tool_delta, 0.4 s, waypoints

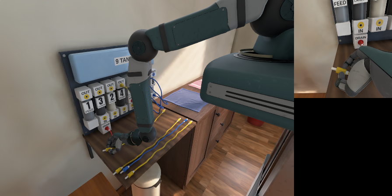R -205 530 483, -66 66 -36, -47 0 88, 2, tips 18 35 106, 18 58 108, 7 45 63. Camera 550, -1 45 89, 100 2 0

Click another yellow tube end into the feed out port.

R512418459509501498498t504528479i507473478m500500501
